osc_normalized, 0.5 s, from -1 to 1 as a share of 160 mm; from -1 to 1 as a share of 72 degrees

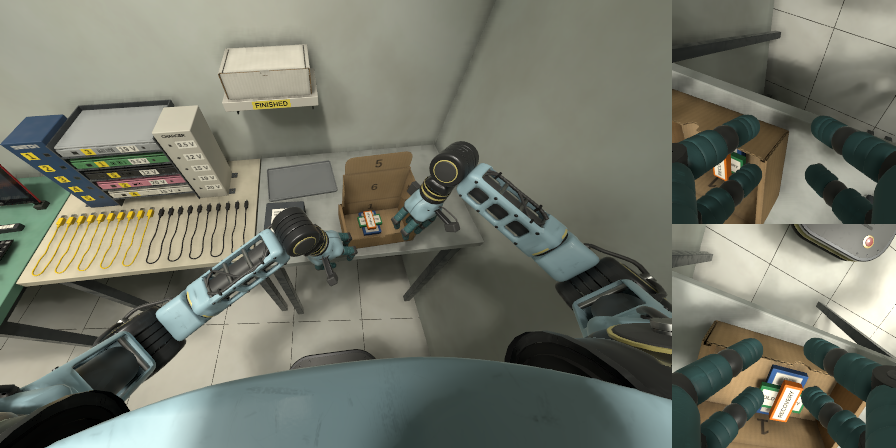R 427 -236 944, -1 15 -99, -42 90 14, 25, tips 19 -21 131, 19 20 131, -19 20 131, -19 -22 131. L 385 -48 913, 18 -38 -91, -15 90 -41, 31, tips 18 25 130, 19 -23 130, -19 -23 130, -19 23 130. Base. Head -7 57. Camera 121 -10 1480, 53 -6 -84, -12 -99 0

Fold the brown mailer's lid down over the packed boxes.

[0.358, -0.019, 0.610, -0.127, -0.187, 0.399, 0.73, 0.000, 0.014, 0.000, 0.000, -0.006, -0.001, 0.000, -0.005, -0.001, 0.000, 0.009, 0.002, 0.507, -0.025, -0.128, -0.129, 0.045, -0.110, 0.39, 0.000, 0.003, 0.003, 0.000, -0.013, 0.007, 0.000, -0.015, 0.007, 0.000, 0.015, 0.007, 0.000, 0.000, 0.000, 0.000, 0.000]
